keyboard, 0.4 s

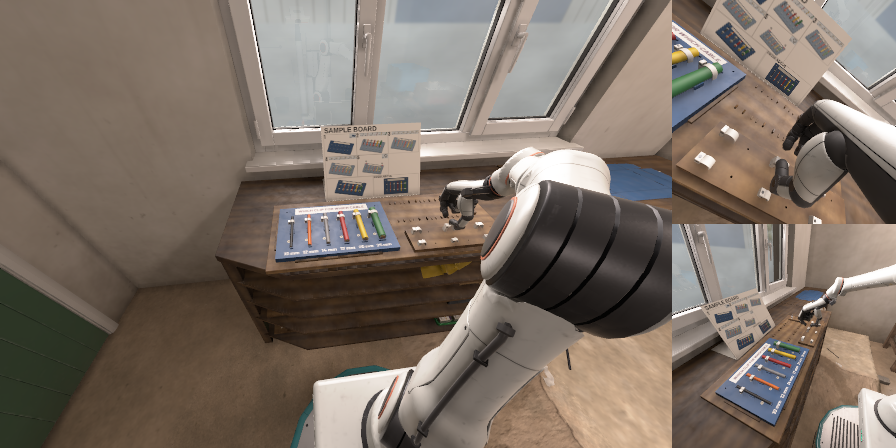R 382 503 572, -1 100 0, -13 0 99, 8, tips 24 45 154, 25 88 157, 9 62 105, -14 57 94, -30 55 84. Base. Head -7 42. Camera 578, 0 67 74, 100 0 0

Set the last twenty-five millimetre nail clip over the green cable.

> d1
